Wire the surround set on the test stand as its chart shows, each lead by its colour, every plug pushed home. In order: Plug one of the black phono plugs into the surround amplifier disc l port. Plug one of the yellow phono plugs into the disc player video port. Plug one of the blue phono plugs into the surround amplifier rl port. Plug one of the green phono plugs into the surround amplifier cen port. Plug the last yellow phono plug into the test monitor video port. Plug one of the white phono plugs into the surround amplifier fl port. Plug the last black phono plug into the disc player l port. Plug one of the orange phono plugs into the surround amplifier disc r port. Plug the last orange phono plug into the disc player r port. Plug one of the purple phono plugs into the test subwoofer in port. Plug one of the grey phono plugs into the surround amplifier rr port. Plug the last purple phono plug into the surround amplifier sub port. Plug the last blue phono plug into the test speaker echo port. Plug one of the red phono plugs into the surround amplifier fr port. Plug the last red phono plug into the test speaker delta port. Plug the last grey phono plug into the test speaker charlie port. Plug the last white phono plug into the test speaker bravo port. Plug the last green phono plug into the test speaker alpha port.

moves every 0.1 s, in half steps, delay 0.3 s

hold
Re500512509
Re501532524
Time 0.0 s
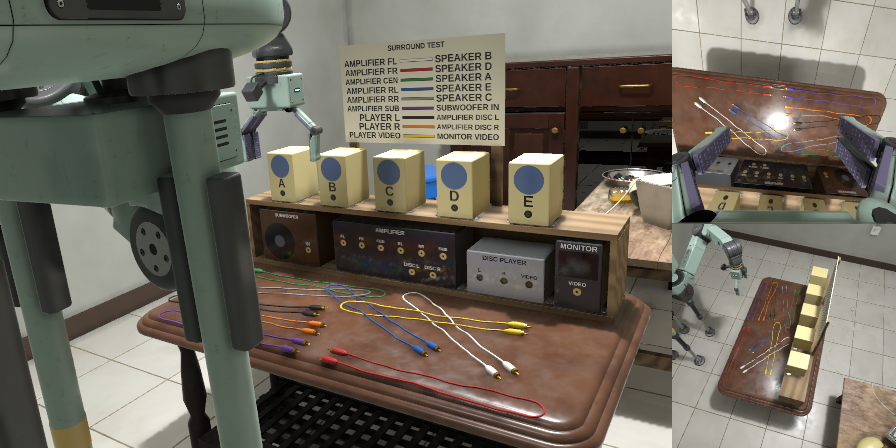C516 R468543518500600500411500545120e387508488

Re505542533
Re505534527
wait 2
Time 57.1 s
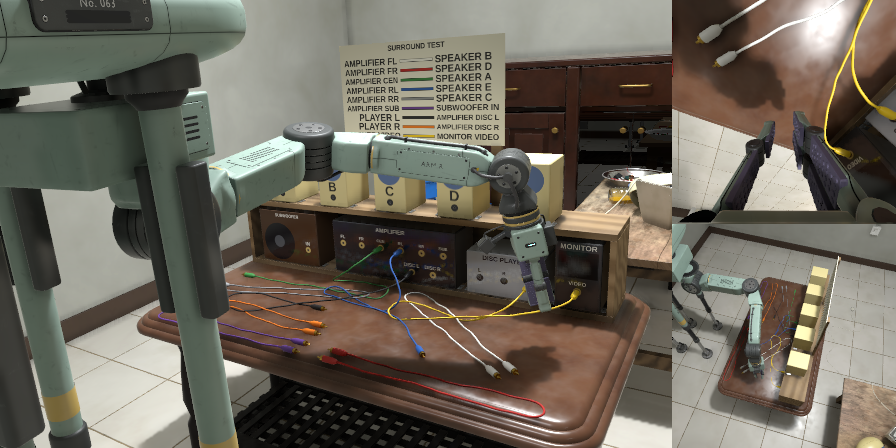C516 R580613509523597497513500599023e479542531

R468498463500570500500e491510505
R469500462501568502500e496510502
R469506460501566502500e500512500
R466510455499562503500e500510500
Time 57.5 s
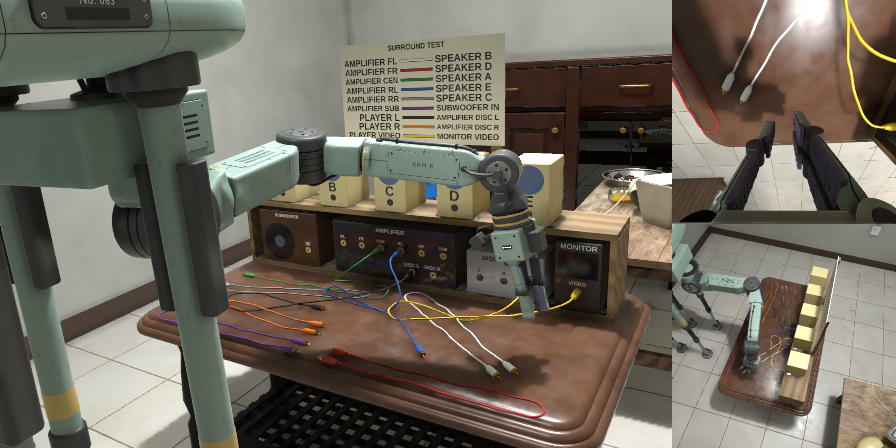C516 R572612500518597486565499576023e475544534

R469520460498544501500
R478526471500520500500
R488524486500506500500
R496510496
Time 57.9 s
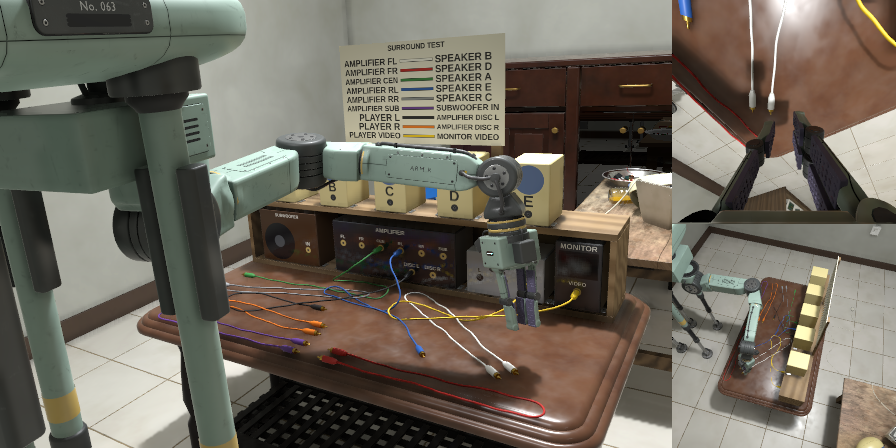C516 R565614491508598480593500538023e475546534

hold
hold
hold
R493518508500502500500
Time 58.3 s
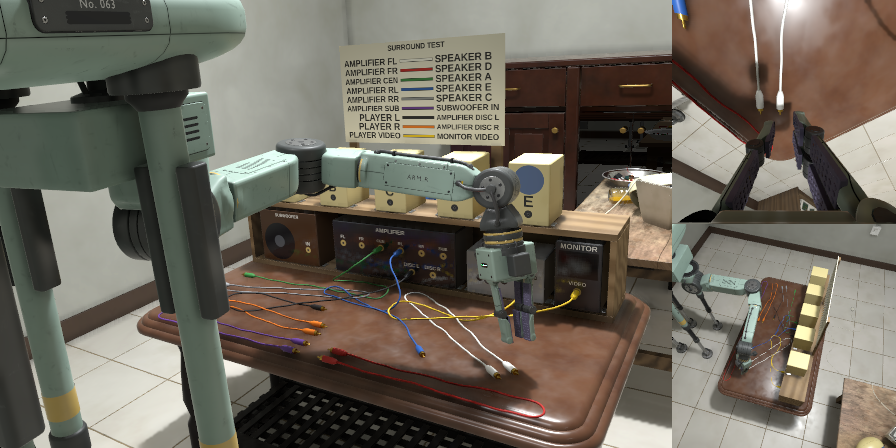C516 R563617488508598479594500533023e475549534

R486536516500504500500
R486546516
R489548510500502500500e496518502
R494542505e502512499
R499530503e504512498
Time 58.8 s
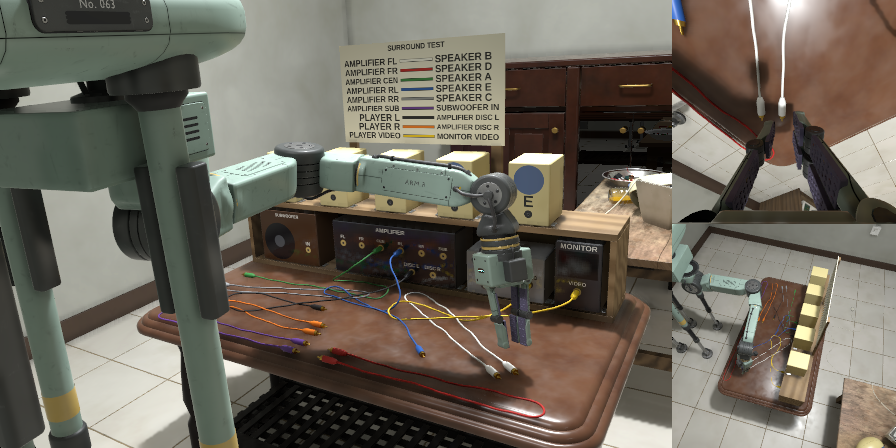C516 R561622490507598479595500532023e473551535

R500518500e501512497
R500512500
hold
hold
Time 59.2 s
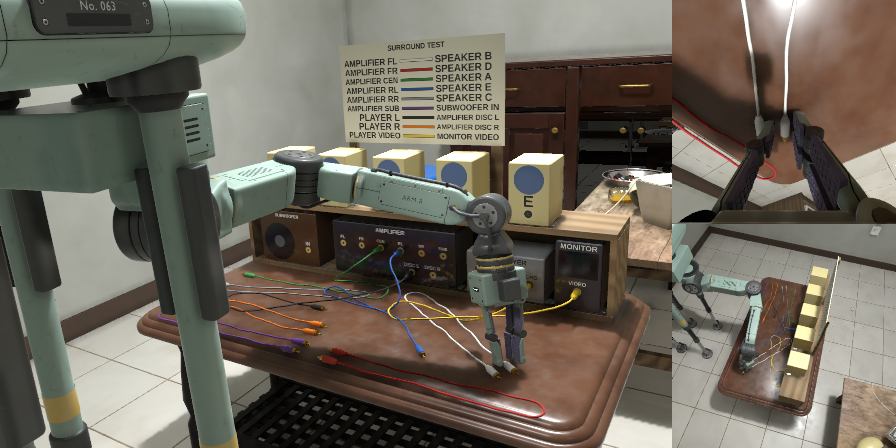C516 R560630491507598479595500531023e472555535

hold
hold
R500502500500500500478
hold
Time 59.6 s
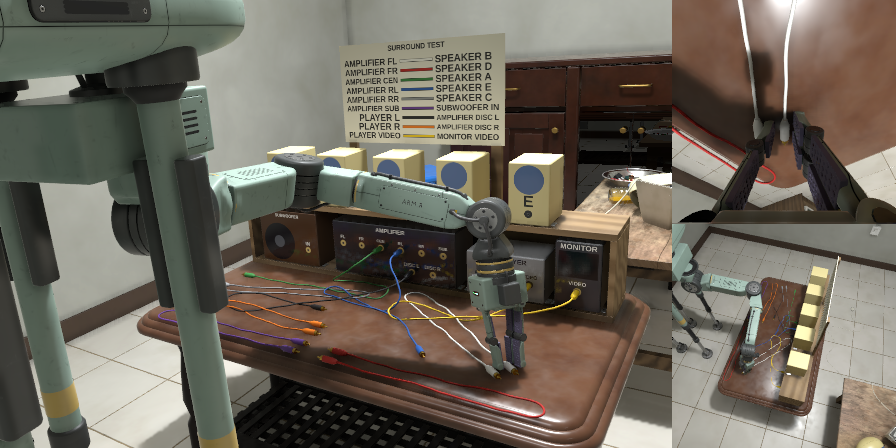C516 R560632491507598479595500531022e472556535

hold
hold
hold
hold
hold
